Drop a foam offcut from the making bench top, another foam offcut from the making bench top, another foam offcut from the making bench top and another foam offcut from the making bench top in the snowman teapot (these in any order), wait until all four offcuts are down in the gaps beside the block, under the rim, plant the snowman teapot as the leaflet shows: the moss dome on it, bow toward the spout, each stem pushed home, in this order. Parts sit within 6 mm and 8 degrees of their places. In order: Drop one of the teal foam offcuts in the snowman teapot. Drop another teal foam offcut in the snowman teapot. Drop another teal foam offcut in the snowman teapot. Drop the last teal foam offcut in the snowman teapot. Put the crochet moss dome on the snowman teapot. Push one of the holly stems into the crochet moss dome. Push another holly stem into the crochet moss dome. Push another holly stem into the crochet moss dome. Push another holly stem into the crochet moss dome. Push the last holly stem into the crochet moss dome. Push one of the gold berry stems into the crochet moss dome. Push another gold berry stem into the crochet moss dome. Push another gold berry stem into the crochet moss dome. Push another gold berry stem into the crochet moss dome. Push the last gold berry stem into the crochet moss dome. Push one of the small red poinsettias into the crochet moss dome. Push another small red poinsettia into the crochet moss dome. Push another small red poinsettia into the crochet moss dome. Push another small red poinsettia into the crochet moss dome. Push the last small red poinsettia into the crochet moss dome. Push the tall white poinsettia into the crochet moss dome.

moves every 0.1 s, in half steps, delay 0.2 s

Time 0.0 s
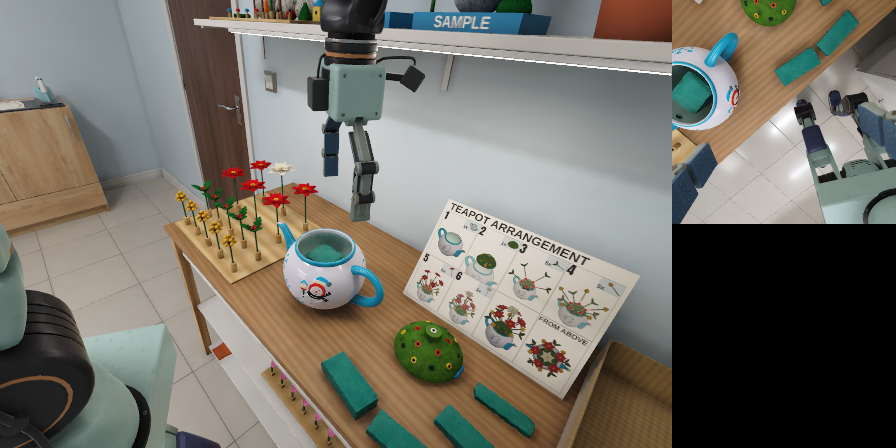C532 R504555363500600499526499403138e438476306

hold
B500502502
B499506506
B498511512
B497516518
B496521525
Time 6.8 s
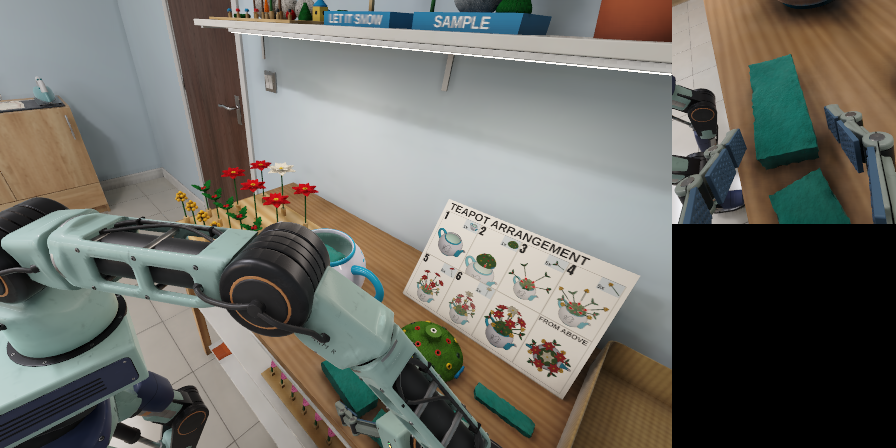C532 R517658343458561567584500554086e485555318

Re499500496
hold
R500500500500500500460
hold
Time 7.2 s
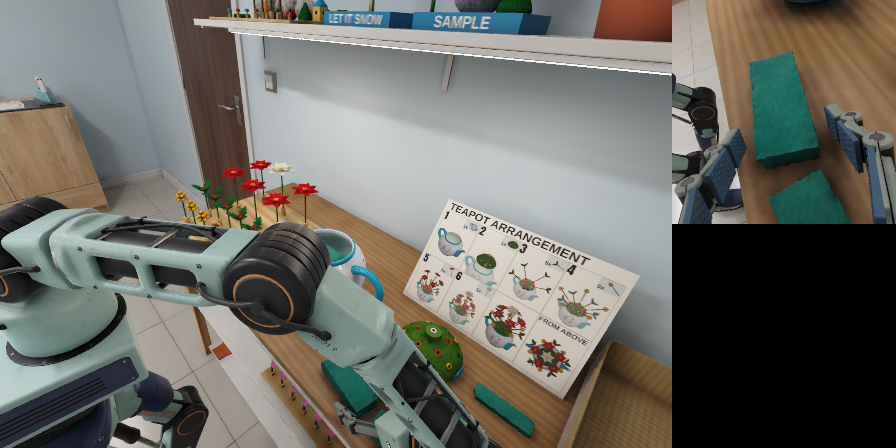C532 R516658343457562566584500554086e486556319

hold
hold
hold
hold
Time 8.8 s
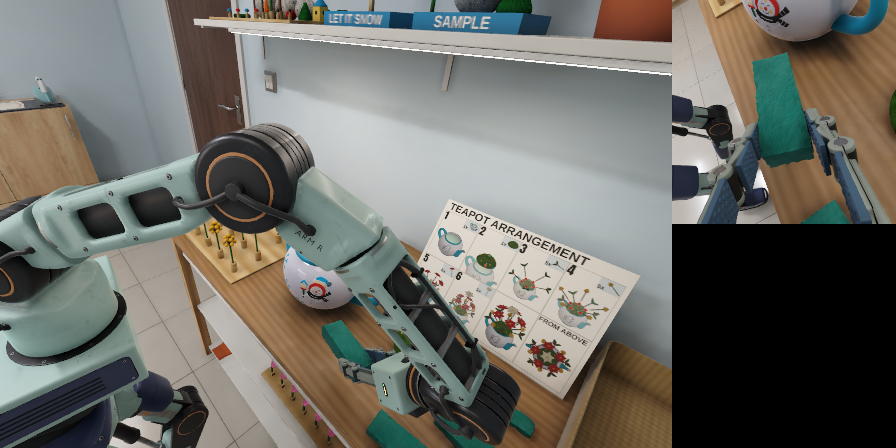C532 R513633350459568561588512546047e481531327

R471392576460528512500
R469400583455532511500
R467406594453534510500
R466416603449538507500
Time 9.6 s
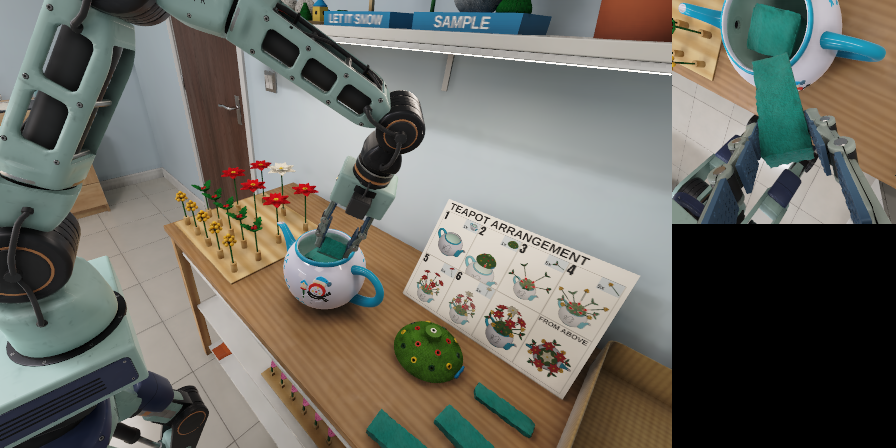C532 R501591387473594522592532478047e443489361

R480496619454544490500e477530593
R485514603465534491500e488540589
R491522584475526490500
R497522552485516493500
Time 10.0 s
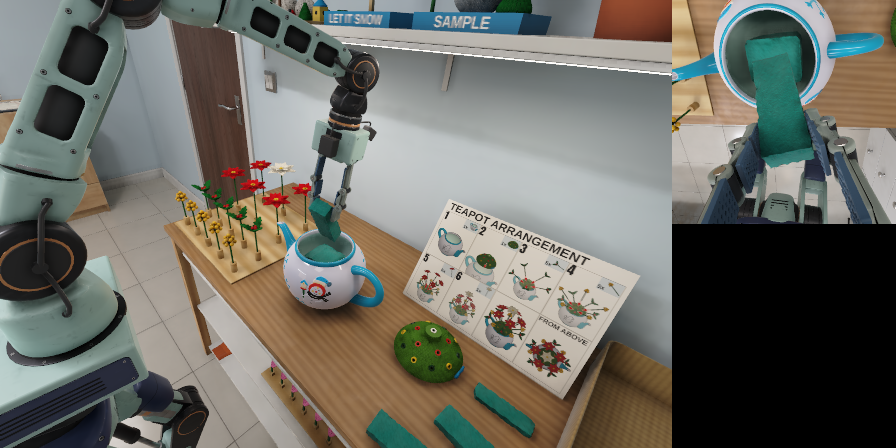C532 R496587413483598494580510441047e433491378

R498518530493508498500
R502510512498504501500
hold
R499500498502500499500
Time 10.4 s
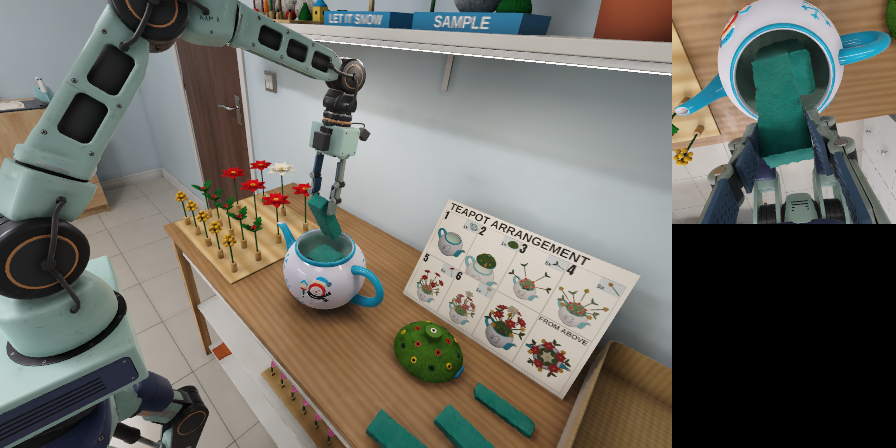C532 R495591424486598484574500433047e433498390

hold
hold
R503502501
R504506501
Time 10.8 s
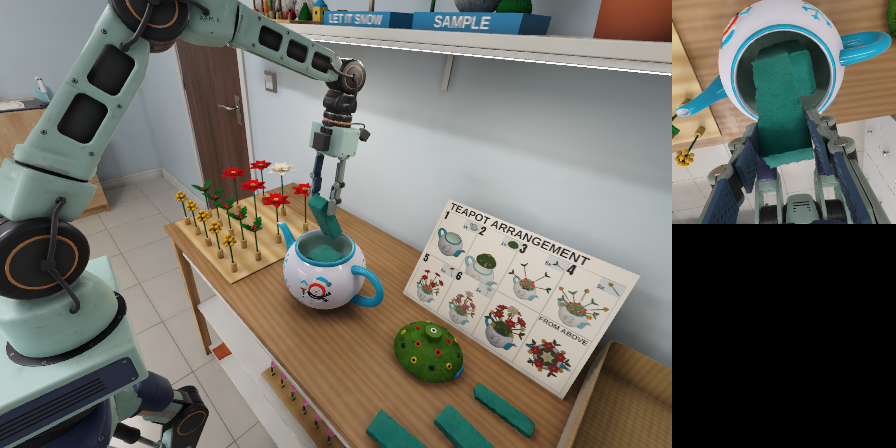C532 R495591423486598485574500432047e433498390

R508512499
R510520499
R511526502
R513532506
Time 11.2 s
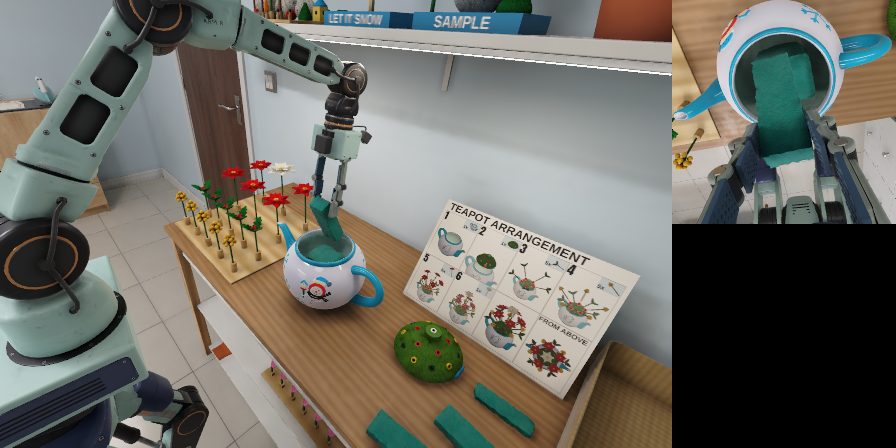C532 R497593423486598485574500432047e434499391

R515540512
R516544516
R517550519
R517554519
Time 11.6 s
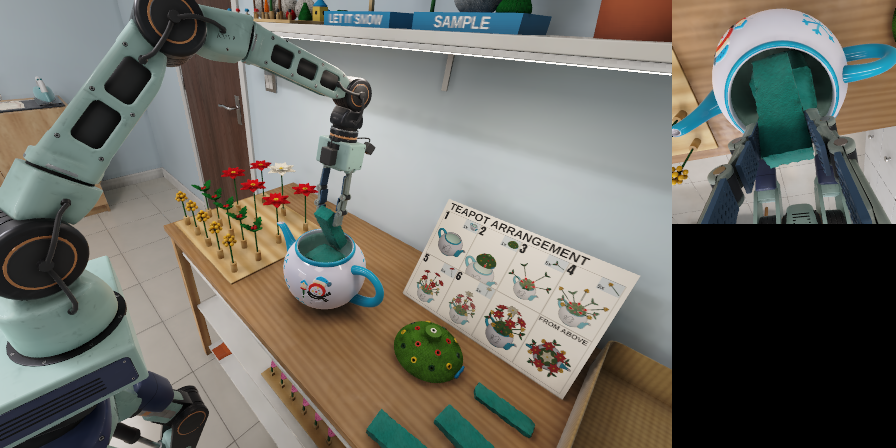C532 R500601425486598485574500432047e438503393

R517552519
R515546518
R511534513
R506520506
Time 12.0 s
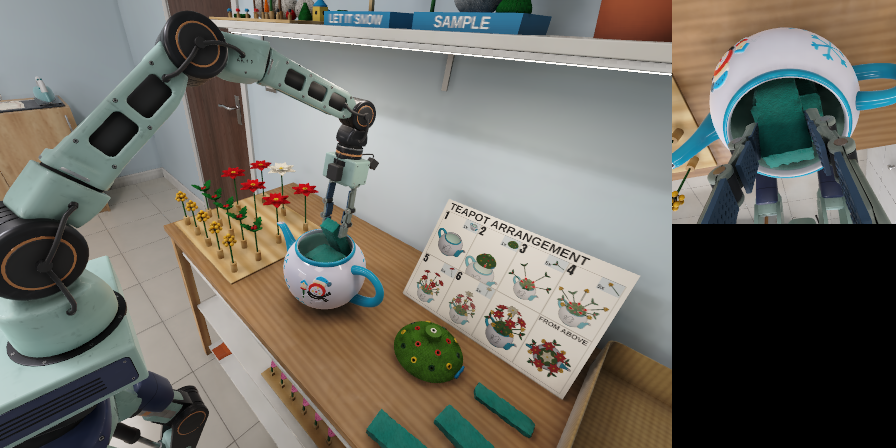C532 R504612429486598485574500433047e443511398

R503510503
hold
R500500500
hold
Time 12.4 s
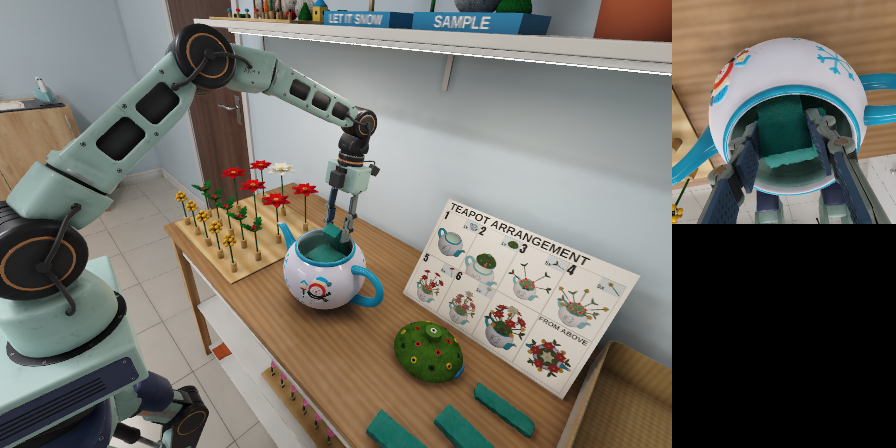C532 R505616431486598485574500432047e445515400

hold
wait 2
R499500498
hold
hold
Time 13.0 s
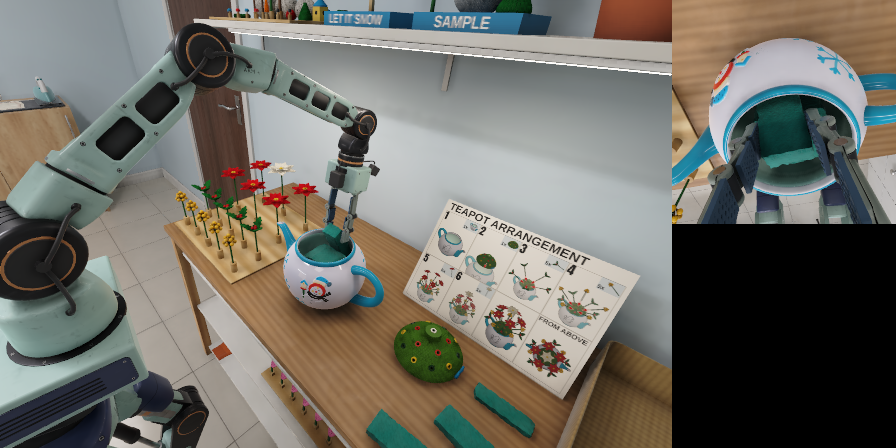C532 R505616431486598485574500432047e445514400

hold
R500500500500500500522
hold
hold
hold
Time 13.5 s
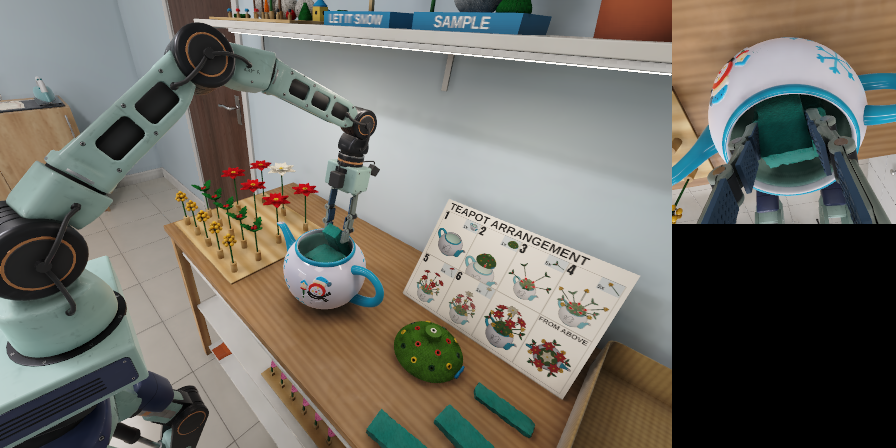C532 R505616431486598485574500433050e445514399

hold
hold
R500494500
R501484502
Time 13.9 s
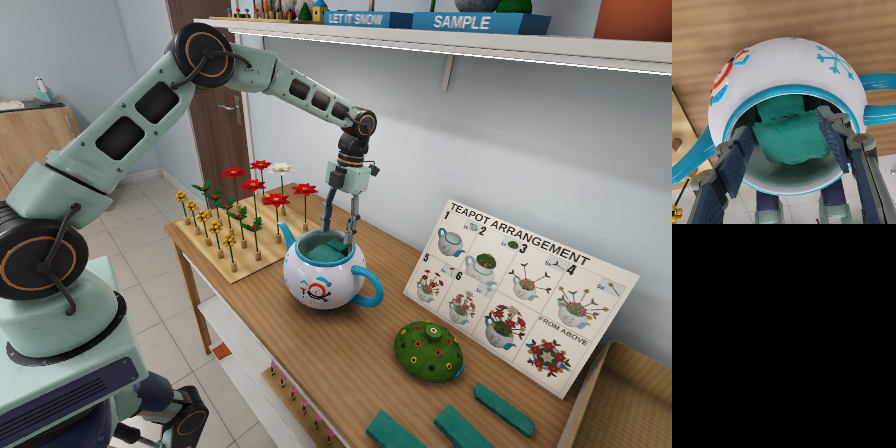C532 R505616431486598485574500433069e445514399

R504470499500498500500
R507460495499494498500
R519458483497482497500
R535464467495468493500
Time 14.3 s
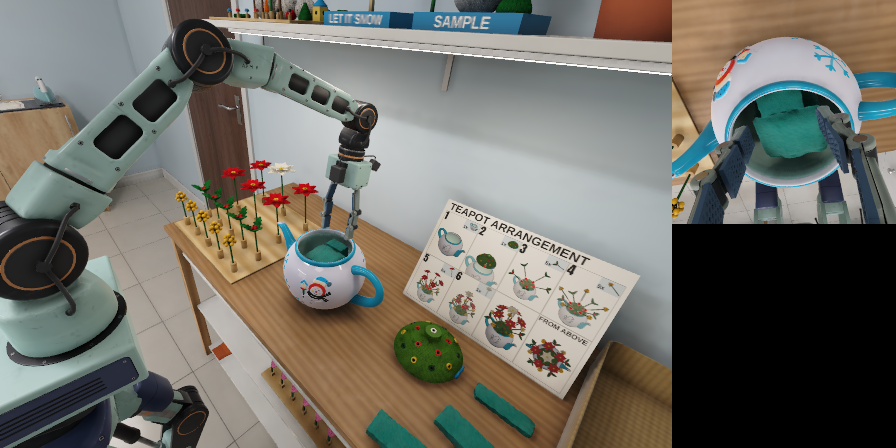C532 R505611430486598485575500433069e444513399

R553482446493454492500
R568502428489444491500e505494490
R583516416486438490500e513500489
R588526410485440493500e522504484
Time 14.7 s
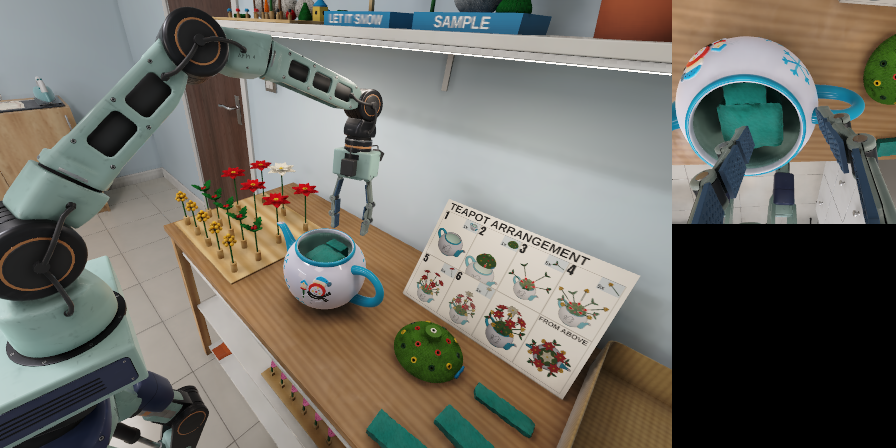C532 R514606421496598478590494457069e444510396

R590532405483444493500e528508482
R588536406483448495500e532512483
R586540411483452495500
R585546409482454496500
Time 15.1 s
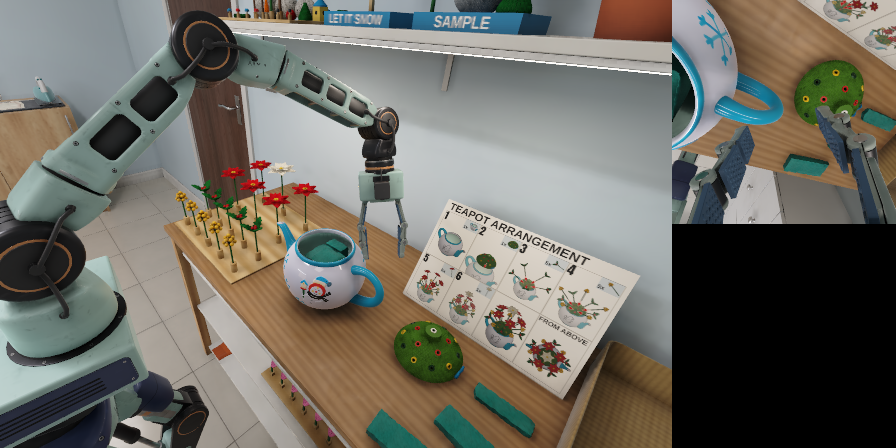C532 R533611401512594469599487501069e449511392

R585550409482456498500
R586554411482460498500
R583558414482464498500
R577562418485466499500
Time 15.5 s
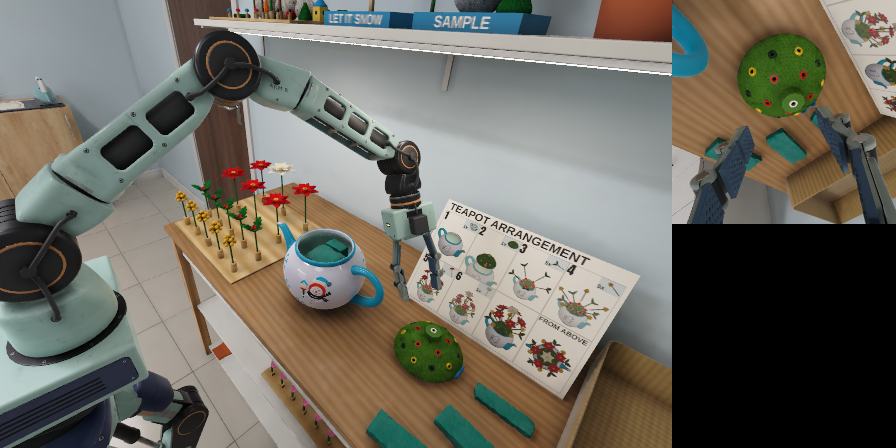C532 R552621381524590463593490536069e458516387

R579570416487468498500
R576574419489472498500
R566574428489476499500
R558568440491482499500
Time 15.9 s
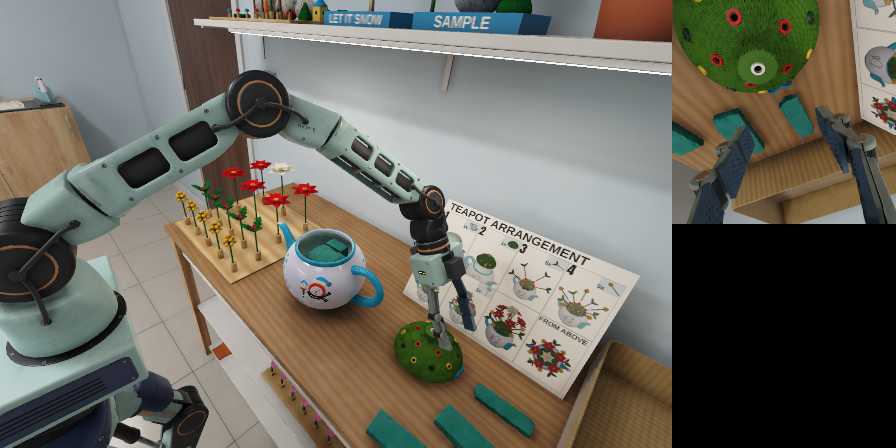C532 R569635362533585460581496559069e470527381

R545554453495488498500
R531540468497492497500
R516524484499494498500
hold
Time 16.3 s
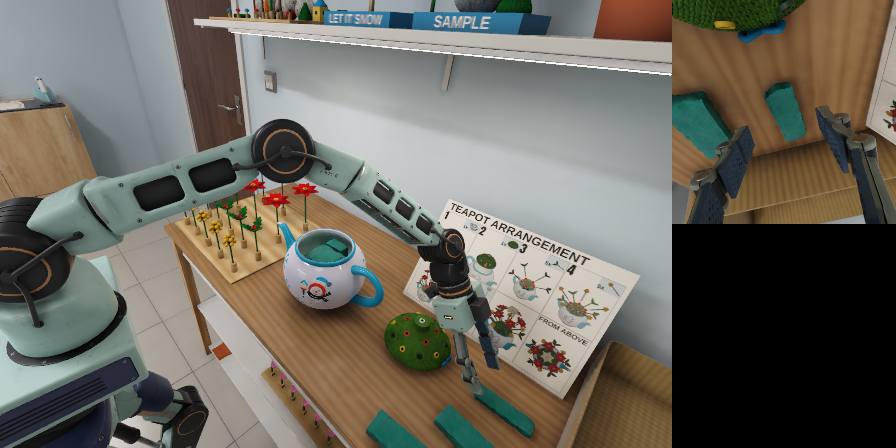C532 R580648350538583459573500568069e479542374

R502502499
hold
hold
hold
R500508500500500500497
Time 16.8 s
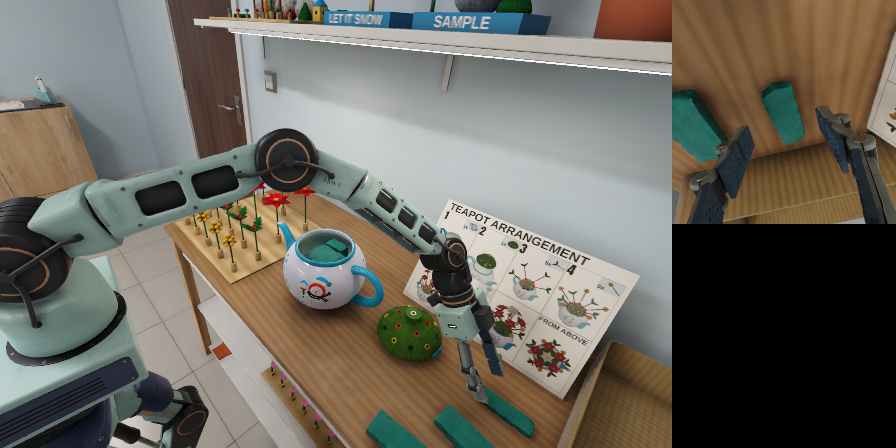C532 R581651348539583460572500570069e481544372

R501520497
R503528497
R504532494
R502528495
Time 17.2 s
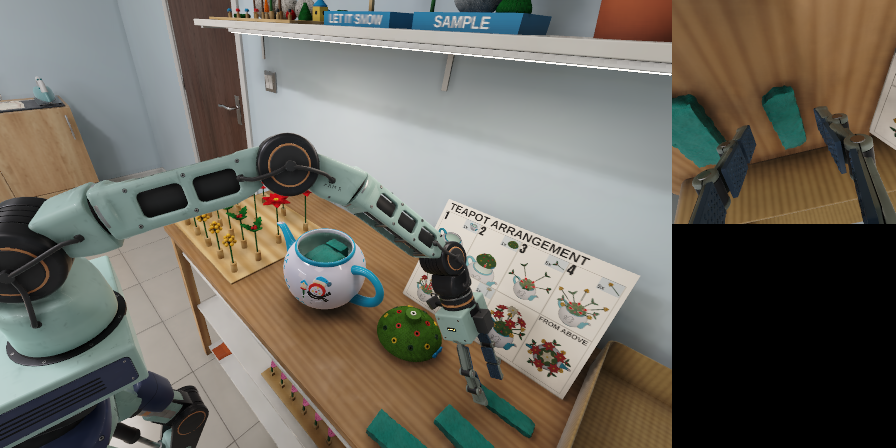C532 R581653348539583460572500570066e481546372

R501522497
R502512499
hold
hold
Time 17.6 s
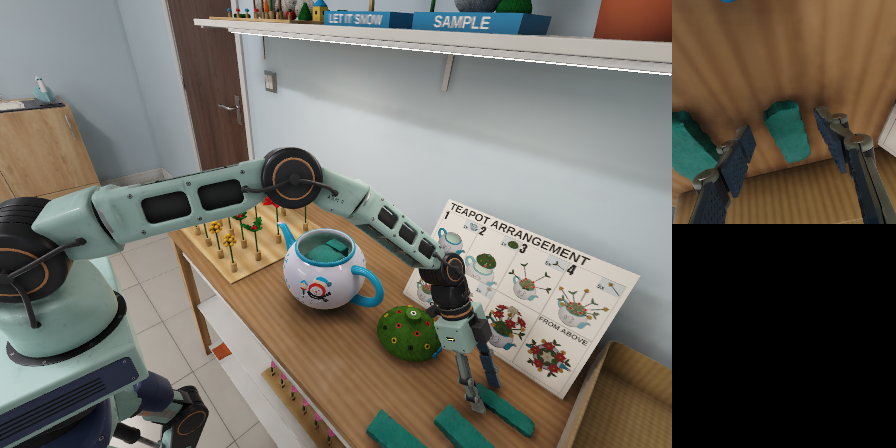C532 R582659347539583460572500570066e482551371

hold
R500500500500498500460
hold
hold
hold
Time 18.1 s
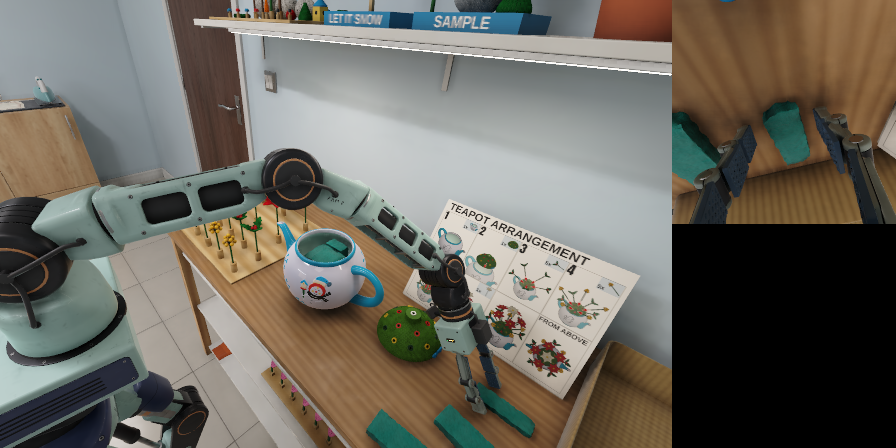C532 R582659347539583460571500570060e482551371

hold
hold
hold
hold
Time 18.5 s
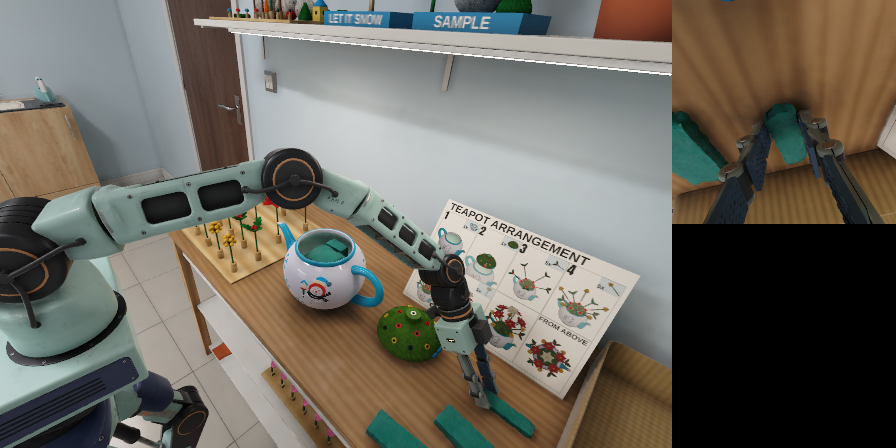C532 R582659347539583460571500570031e482551371

R500494500
R498484501
R493464505
R487442511503500503500e486448507
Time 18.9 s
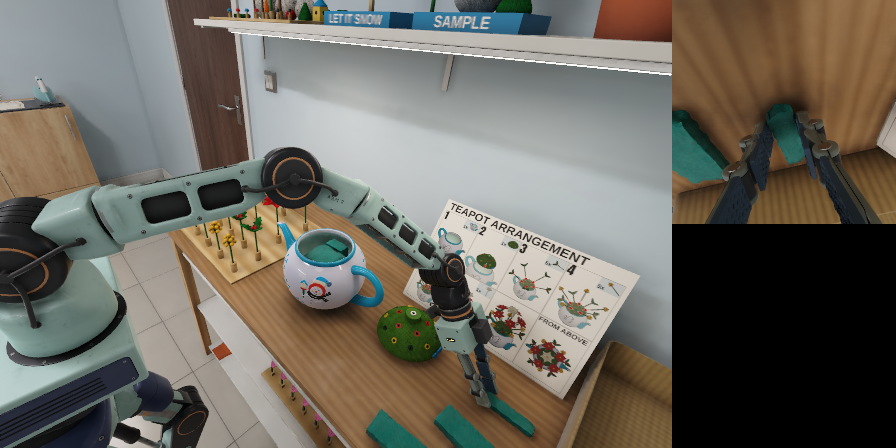C532 R582658347539583460571500570027e482551371

R476422521506500506500e475424502
R459408533510500509500
R442398547515500512500
R430400556516500516500
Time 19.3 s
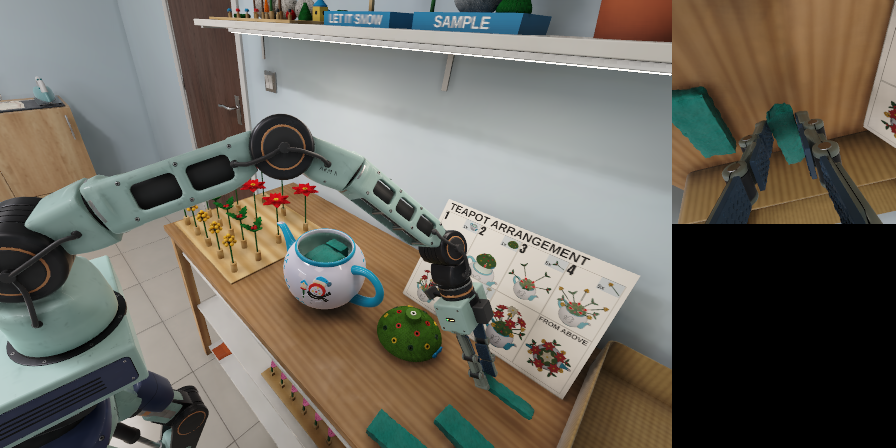C532 R578644351537585463571500571028e479539372

R425408564519500519500
R417414573522500522500
R412418575524500526500
R410426576524500528500
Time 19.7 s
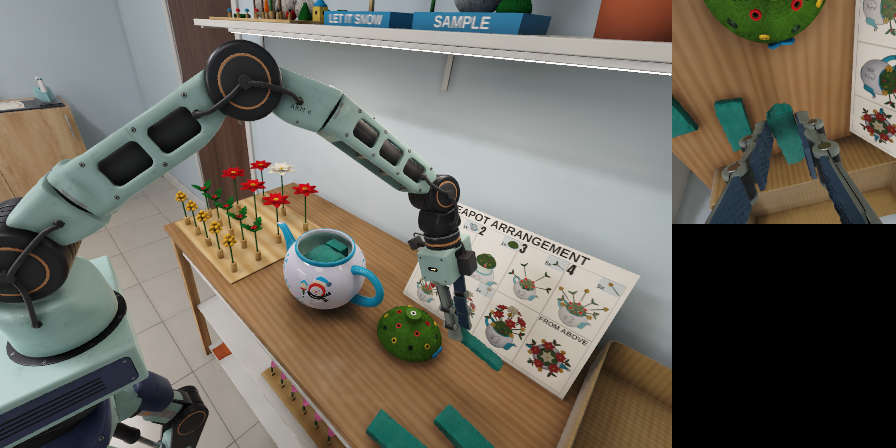C532 R563623364528593475571497571028e469517369

R405430581525498529500
R404434584528498531500
R404440584528498533500
R401444587532498538500
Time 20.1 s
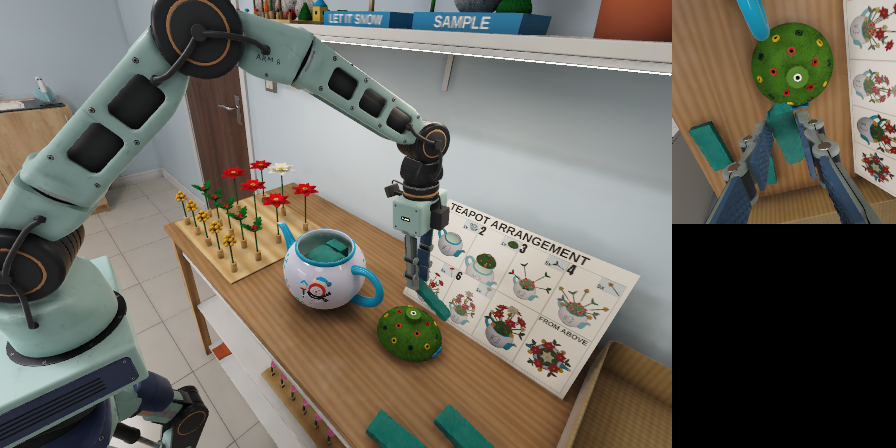C532 R543607381510599493570498571028e460503363

R399450588536498543500e498494482
R401458587542496547500
R410468582542496549500
R427480565542496547500
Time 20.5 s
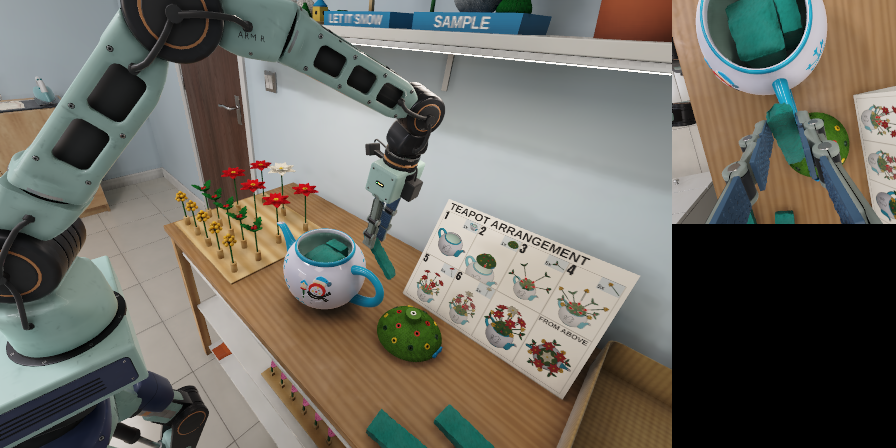C532 R521595400483597518570499572028e456498358

R447490548535496541500
R468498530525498529500
R482500517517498518500
R494500506509500507500
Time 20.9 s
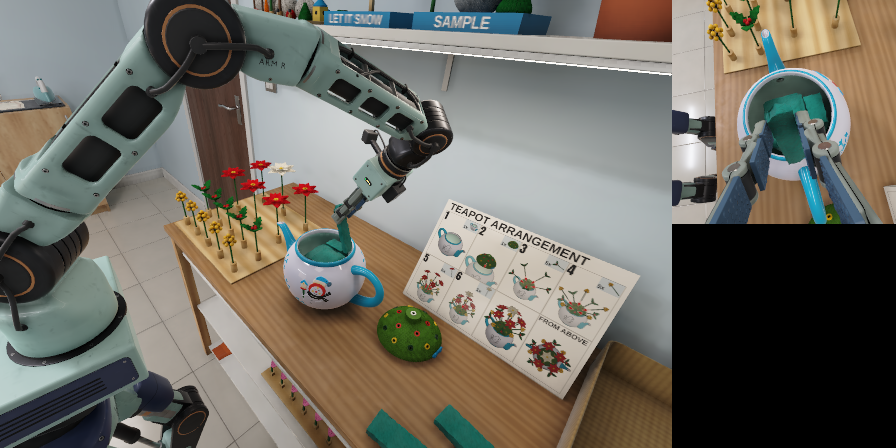C532 R507592413455579541568500573028e462503353

hold
R500502500501500502500
hold
hold
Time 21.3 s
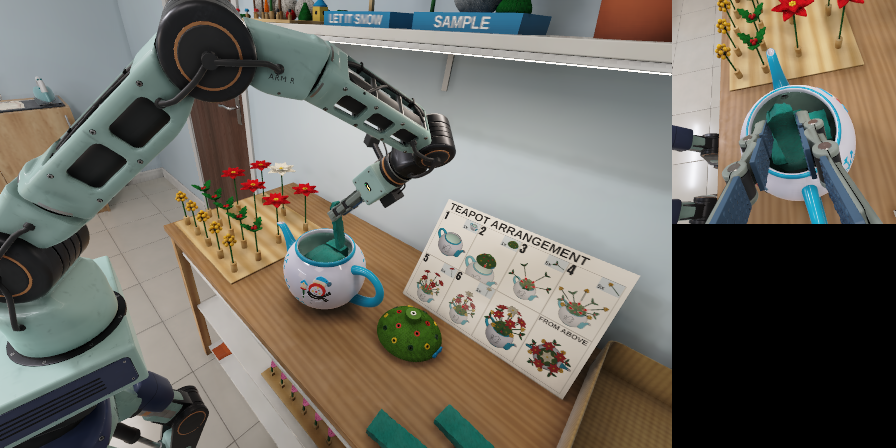C532 R506592415451574545568500574028e465505352

hold
R500502500
R500504500
R500510500
R502516499
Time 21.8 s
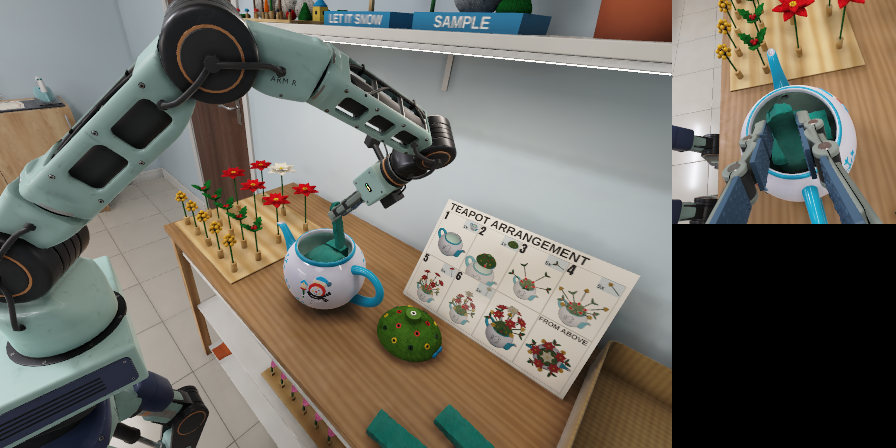C532 R506592415450574545568500574028e466506352

R504524499
R504530499
R505536496
R508542493
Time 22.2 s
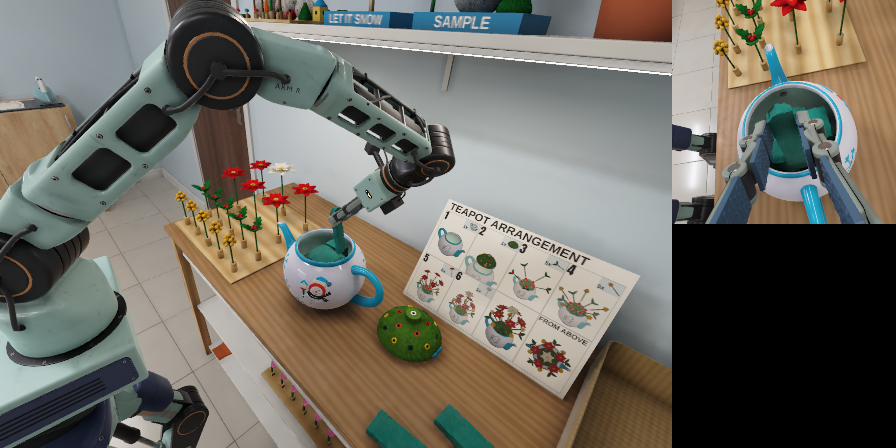C532 R506596414450574545567500574028e467507352

R509548490
R511552490499500498500
R510550492
R508544493
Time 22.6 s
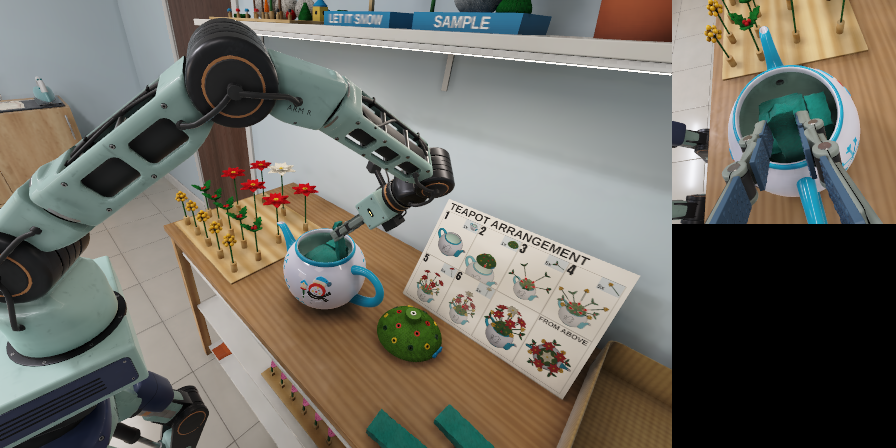C532 R508606413450574545567500574028e470512352

R507534495
R505522496
R502508499
hold
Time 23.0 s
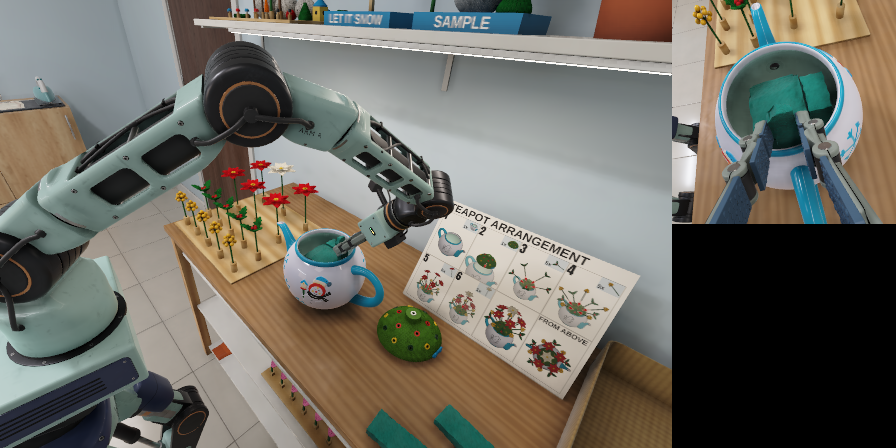C532 R509615411450574545567500574028e474517352

hold
R500500500
R500500500500500500540
R500500500500500500540
R500500500500500500540
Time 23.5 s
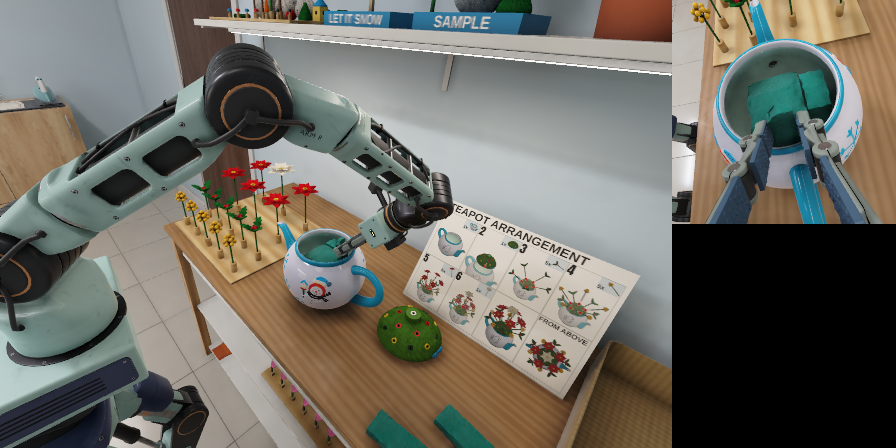C532 R509615411451574545567500574028e474518351

R500500500500500500540
R500500500500500500532
hold
hold
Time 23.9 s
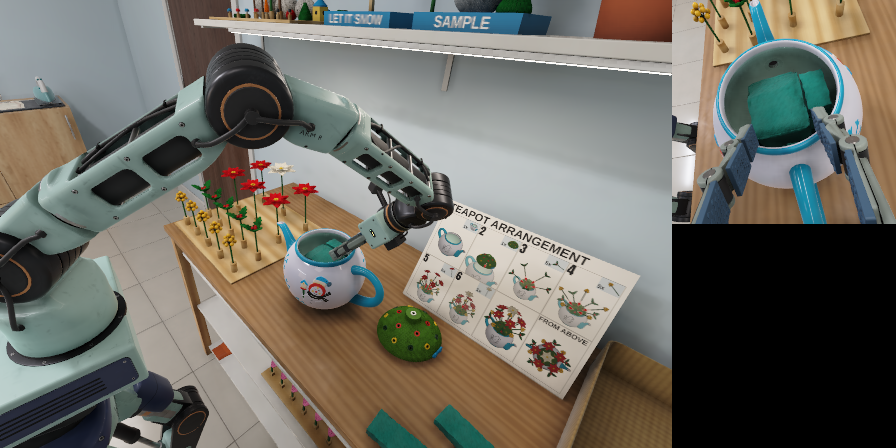C532 R509615411451574545567500574067e474518351

hold
R500498500
R501490497
R504478494
R509468489494500496500
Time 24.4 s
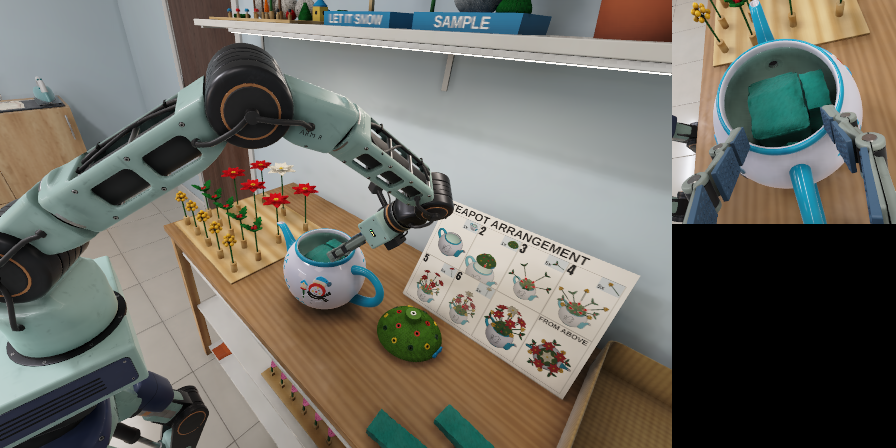C532 R509615411451574545567500574078e474518351

R516462480488500489500
R527470461476502481500
R540486439462504471500
R553508420450504460500
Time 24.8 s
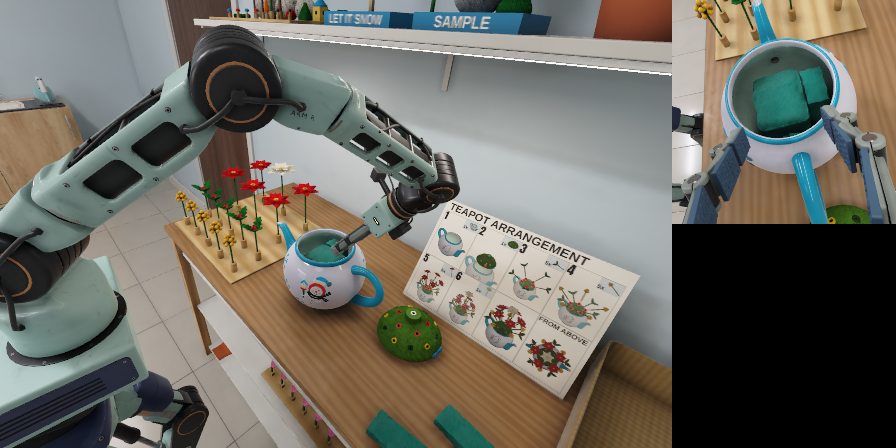C532 R512608407455580540568501574078e471513352

R564530404444506454500e451460549
R569544394443508450500
R569550394445506451500
R571554393448506453500
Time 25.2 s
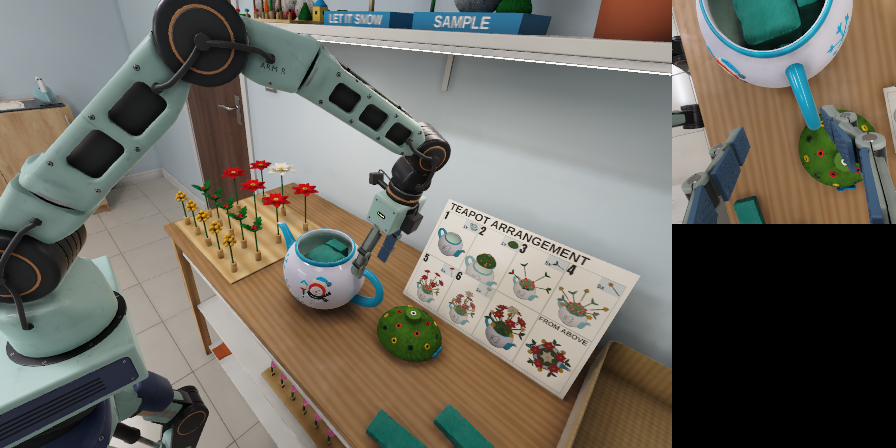C532 R524611389484598508572507569078e462504358

R568560396450506454500
R566568397451506456500
R562572403456504458500
R559578408458502459500
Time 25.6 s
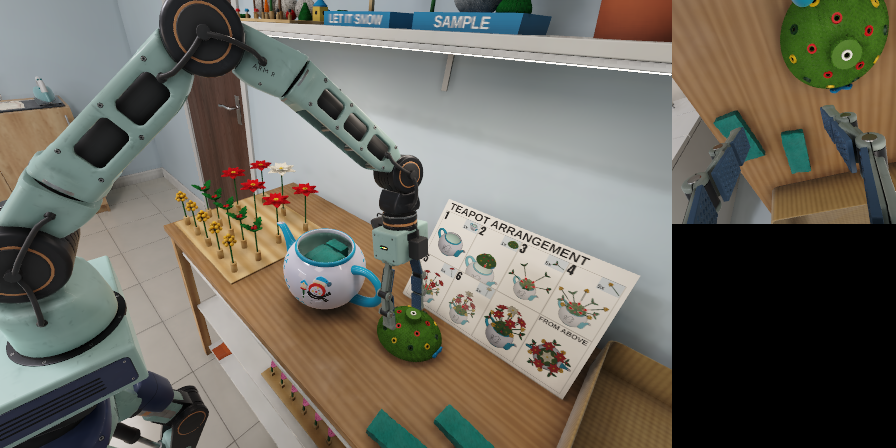C532 R539624365516594470578506563078e458504370

R556582411462502462500
R548578426468500469500e504642604
R540570438474500473500
R527552457483498481500
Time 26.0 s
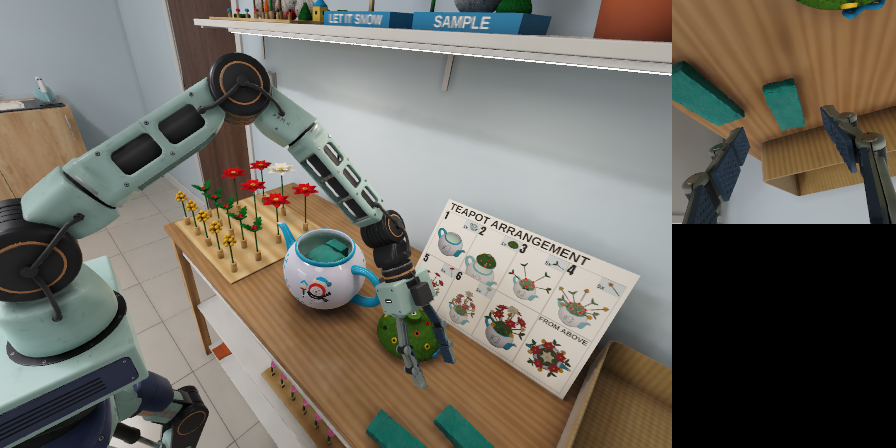C532 R552640345538574445580503559078e461524391

R516536473490498489500
R508518487
R501506496497500497500
R499500498
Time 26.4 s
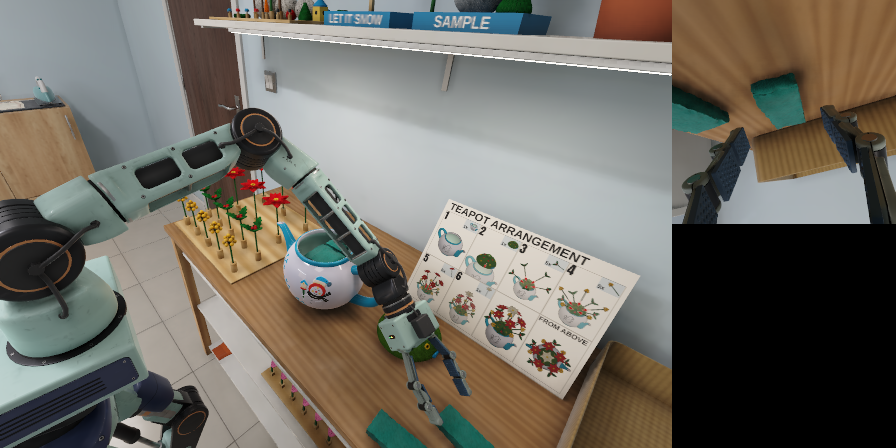C532 R557650337546562437580500560078e462547402

hold
R500502500
R499506498
R501512497
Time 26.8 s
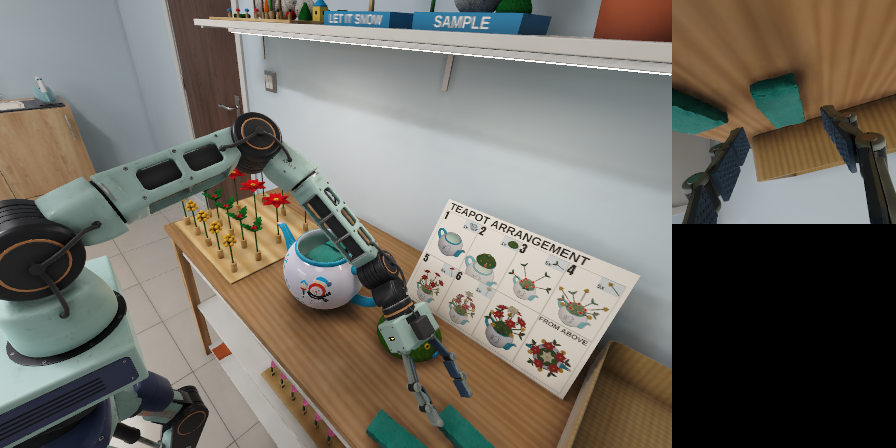C532 R557650337547561436580500560078e462549403

R504520494
R506526492
R506528492
R504528492
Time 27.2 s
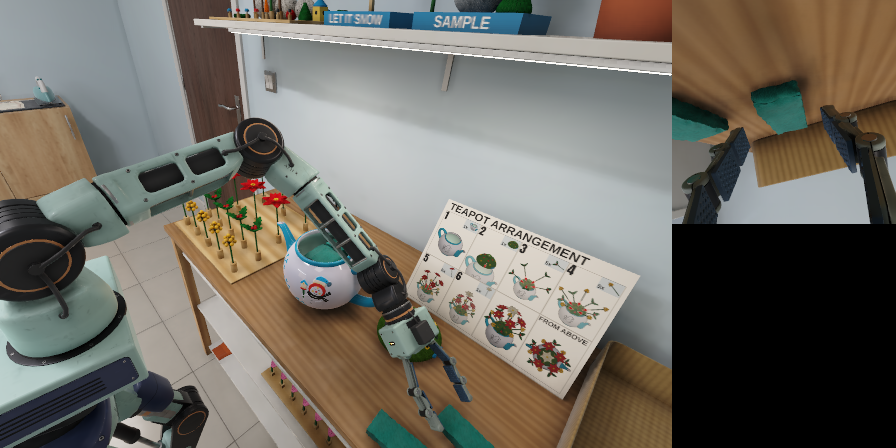C532 R558653336547561436580500559078e463551403

R504522492
R503514497
hold
hold
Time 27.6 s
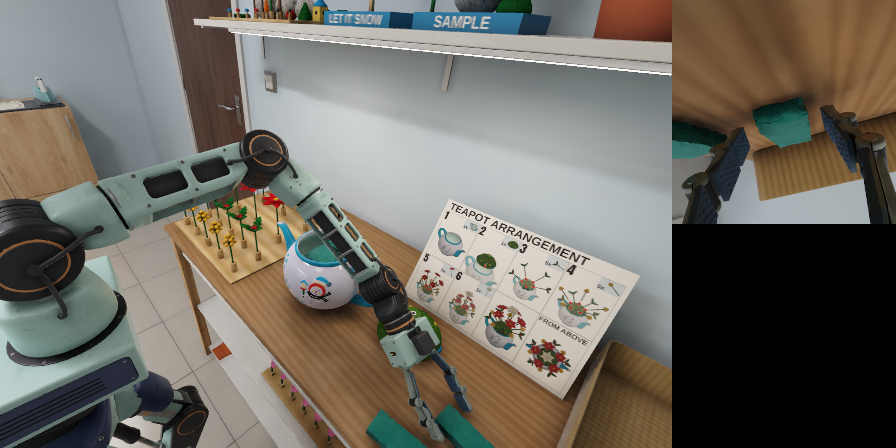C532 R559658334547561436580500559078e465556402

hold
R502500499500500500460
hold
R500500500
hold
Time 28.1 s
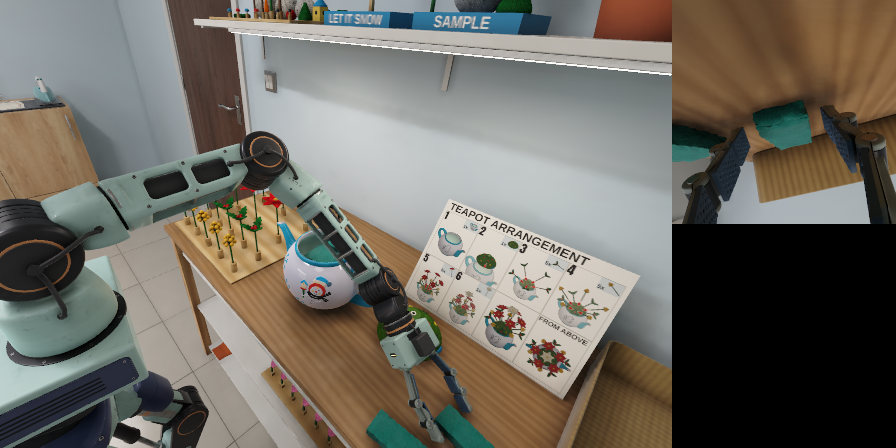C532 R559659334547561436580500560078e465557402

hold
hold
hold
hold
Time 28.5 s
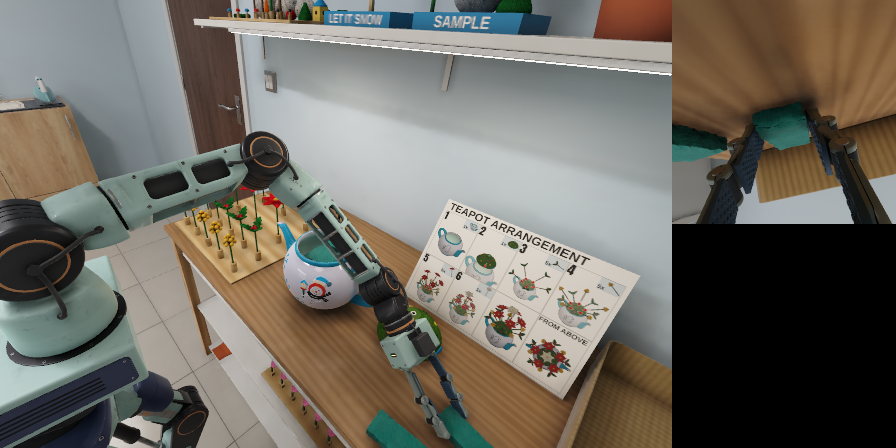C532 R559659334547561436580500560046e465557402

R500498500502500499497
R500490500
R498476501
R494456508501500502500
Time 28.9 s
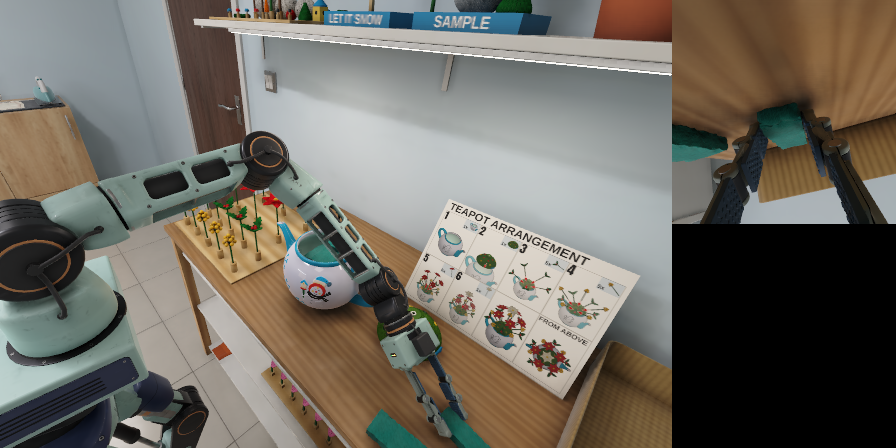C532 R559659334547561437580500560039e465557402

R489436518503504501500
R478416533508508499500
R467406545513510500500
R458402561516514499500
